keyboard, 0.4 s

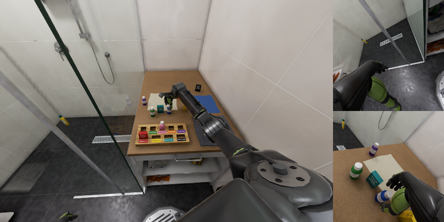R 16 524 641, 1 100 -1, -39 1 92, 51, tips 15 14 125, 21 79 125, 4 80 125, -13 80 122, -27 82 110. L -403 700 1, 7 98 -16, 45 -17 -88, 96, tips 15 12 123, 21 -106 124, 4 -106 125, -13 -107 122, -28 -104 102. Base. Head -27 42. Camera 1423, 0 67 74, 100 0 0

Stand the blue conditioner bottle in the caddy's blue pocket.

R> f10 s1
